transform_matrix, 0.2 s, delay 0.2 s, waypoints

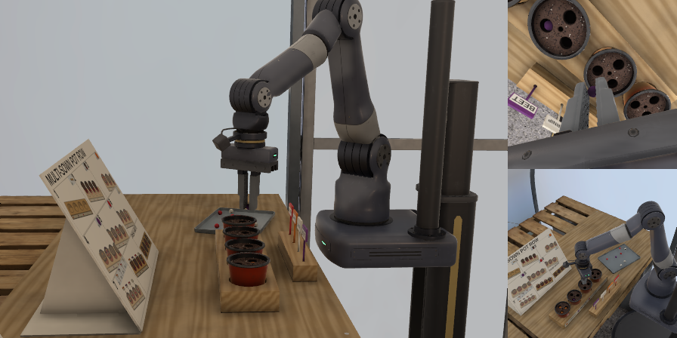R 385 288 147, 1 0 -100, 86 -51 1, 11. Base. Camera 501 1541 447, -10 -98 -18, -100 10 2
matrix: 0.507 0.862 0.006 0.385 0.862 -0.507 -0.004 0.288 0.000 0.007 -1.000 0.147; gripper: 0.011
base: 0.000 0.000 0.000

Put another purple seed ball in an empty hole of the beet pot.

matrix: 0.475 0.880 0.007 0.388 0.880 -0.475 -0.004 0.344 0.000 0.008 -1.000 0.096; gripper: 0.009
